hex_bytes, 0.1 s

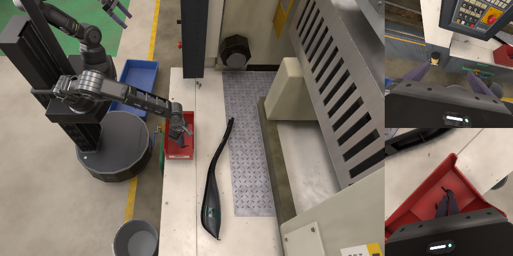R -48 1095 592, 8 100 -4, -50 0 -87, 7. L -376 860 1279, 63 76 -13, -7 -11 -99, 110. Camera 1937, 1 85 53, 100 -1 0

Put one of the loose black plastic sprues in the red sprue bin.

7FE80284B8027F3804C8D7FF7FF7FF800800800000
